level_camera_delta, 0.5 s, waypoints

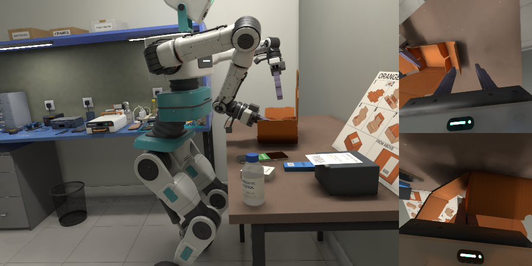R 300 253 987, 87 41 -28, 31 0 95, 2. L 369 162 1305, 4 94 -34, 29 31 91, 60. Base. Camera 303, -2 23 97, 100 8 0

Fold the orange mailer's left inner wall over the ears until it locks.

R501501499499500500498 L485528462526504507485 B500500500
